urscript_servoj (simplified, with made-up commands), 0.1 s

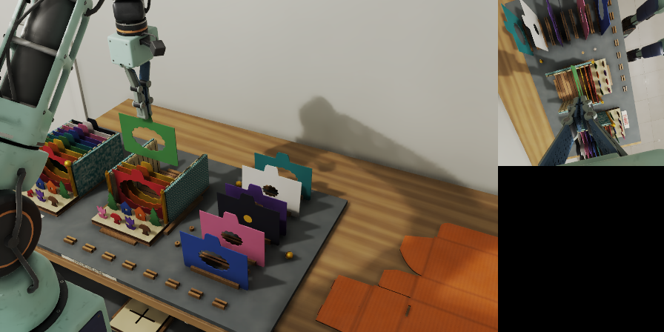R joints 3 39 33 82 -22 65 124, 562 179 1083, 0 -1 -100, -100 1 0, 1. Torso joints 446. Base. Camera -228 -503 1620, 73 38 -56, 46 -89 0
servoj([0.0447, 0.6801, 0.5706, 1.4396, -0.3916, 1.1353, 2.1689])
rq_move(254)
set_torso([0.446])
set_base([0.000, 0.000, 0.0000])

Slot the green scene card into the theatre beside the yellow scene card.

servoj([0.0458, 0.7056, 0.5745, 1.4527, -0.4049, 1.1005, 2.1820])
rq_move(255)
